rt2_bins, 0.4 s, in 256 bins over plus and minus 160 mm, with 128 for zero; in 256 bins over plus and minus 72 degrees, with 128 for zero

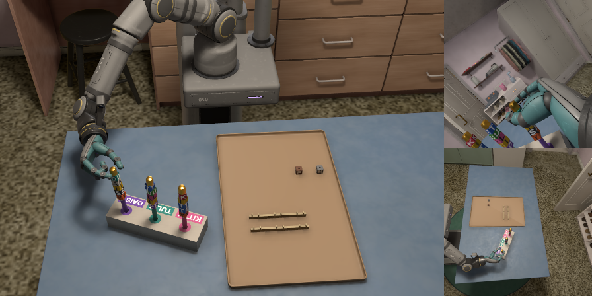R 599 -256 1012, 65 76 -4, 76 -65 0, 11, tips 13 23 104, 13 57 106, 6 36 62. Base. Camera 1371 -81 1852, -70 5 -71, 8 100 0

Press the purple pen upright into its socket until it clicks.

0 128 128 128 128 128 128 236 128 131 128 128 124 128 128 128 128 128 128 128
